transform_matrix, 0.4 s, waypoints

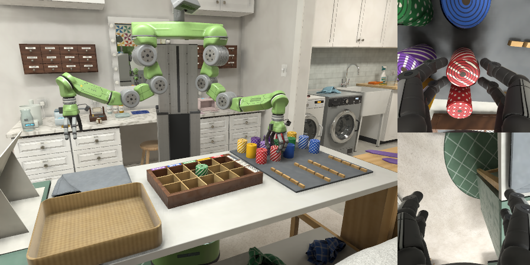R 178 -558 176, 0 0 -100, 100 1 0, 126, tips 18 -74 147, 18 74 147, -18 74 147, -18 -74 147. L 368 455 77, 0 1 -100, 96 26 0, 51, tips 19 33 146, 18 -33 146, -18 -34 147, -18 34 147. Base. Camera 1569 -197 535, -94 19 -27, 20 98 -1
right matrix: -0.014 1.000 -0.002 0.178 1.000 0.014 0.003 -0.558 0.003 -0.002 -1.000 0.176; gripper: 0.126; thumb: 0.018 -0.074 0.147; index: 0.018 0.074 0.147; middle: -0.018 0.074 0.147; ring: -0.018 -0.074 0.147
left matrix: -0.264 0.965 -0.001 0.368 0.965 0.264 0.009 0.455 0.008 0.002 -1.000 0.077; gripper: 0.051; thumb: 0.019 0.033 0.146; index: 0.018 -0.033 0.146; middle: -0.018 -0.034 0.147; ring: -0.018 0.034 0.147
base: 0.000 0.000 0.000

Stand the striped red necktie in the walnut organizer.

right matrix: -0.014 1.000 -0.001 0.178 1.000 0.014 0.002 -0.558 0.002 -0.001 -1.000 0.176
left matrix: -0.264 0.965 0.000 0.368 0.965 0.264 0.008 0.455 0.008 0.002 -1.000 0.077; gripper: 0.042; thumb: 0.019 0.027 0.147; index: 0.018 -0.031 0.147; middle: -0.018 -0.026 0.147; ring: -0.018 0.026 0.147
base: 0.000 0.000 0.001
